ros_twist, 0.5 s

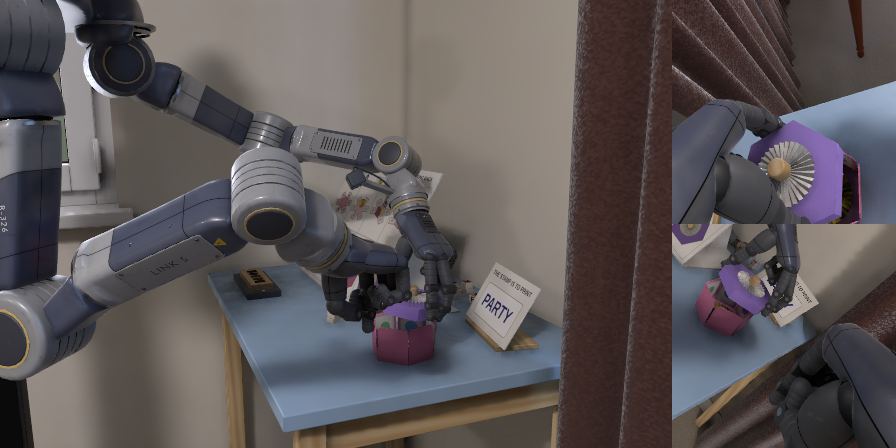R 453 -181 129, 18 18 -97, 69 68 26, 0, tips 21 44 80, 18 48 125, 6 43 74, -10 40 66, -22 39 60. L 548 30 86, -19 -2 -98, -50 87 8, 92, tips 15 8 124, 24 -100 126, 6 -99 126, -10 -43 56, -22 -41 51. Base. Camera 372 -830 369, 7 98 -18, 100 -7 -2

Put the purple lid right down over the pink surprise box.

right_twist: {linear: {x: 0.000, y: 0.000, z: 0.000}, angular: {x: 0.00, y: 0.00, z: 0.00}}
right_gripper: {position: 0.000}
right_thumb: {thumb_x: 0.000, thumb_y: 0.000, thumb_z: 0.000}
right_index: {index_x: 0.000, index_y: 0.000, index_z: 0.000}
right_middle: {middle_x: 0.000, middle_y: 0.000, middle_z: 0.000}
right_ring: {ring_x: 0.000, ring_y: 0.000, ring_z: 0.000}
right_little: {little_x: 0.000, little_y: 0.000, little_z: 0.000}
left_twist: {linear: {x: 0.000, y: 0.000, z: -0.030}, angular: {x: -0.05, y: 0.03, z: 0.02}}
left_gripper: {position: 0.077}
left_thumb: {thumb_x: 0.000, thumb_y: 0.000, thumb_z: 0.000}
left_index: {index_x: 0.000, index_y: 0.000, index_z: 0.000}
left_middle: {middle_x: 0.000, middle_y: 0.000, middle_z: 0.000}
left_ring: {ring_x: 0.000, ring_y: 0.000, ring_z: 0.000}
left_little: {little_x: 0.000, little_y: 0.000, little_z: 0.000}
cmd_vel: {linear: {x: 0.000, y: 0.000}, angular: {z: 0.000}}
